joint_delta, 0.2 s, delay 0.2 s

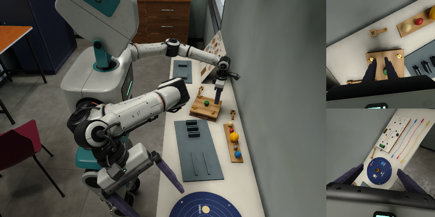R joints 109 -14 60 133 88 111 -51, 312 -464 403, 55 -15 -82, -78 -42 -45, 128. L joints 79 39 -89 55 -94 81 0, 590 358 88, 0 0 -100, -27 -96 0, 30. Torso joints 398. Base. Camera 351 -745 986, -6 74 -67, 100 8 -1

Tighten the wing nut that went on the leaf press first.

L496487506428506497933500
